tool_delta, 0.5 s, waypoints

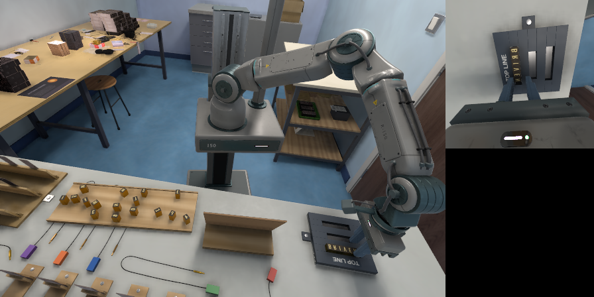R 383 530 240, 0 100 0, 15 0 99, 25. Base. Camera 1381, 4 66 75, 100 -6 0

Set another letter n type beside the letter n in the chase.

R607547488500499499500 B500500500
